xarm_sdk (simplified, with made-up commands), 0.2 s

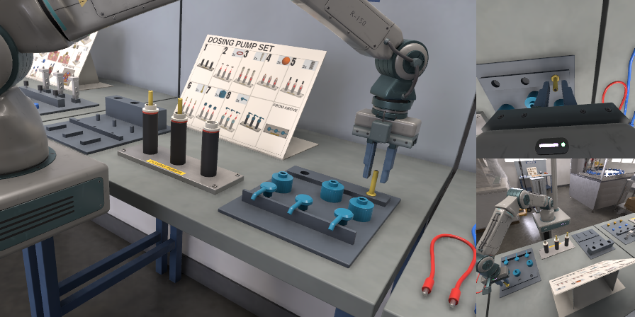R 556 -450 55, 0 -1 -100, -2 -100 1, 24. Base. Camera -199 -610 339, 78 51 -36, 57 -82 8
arm.set_servo_cartesian([556.4, -449.7, 55.3, 179.6, 0.2, -1.2])
arm.set_gripper_position(182)
base.move(0.0, 0.0, 0.0)

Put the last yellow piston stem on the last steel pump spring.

arm.set_servo_cartesian([556.0, -449.4, 50.0, 179.6, 0.1, -1.2])
base.move(0.0, -0.1, 0.0)
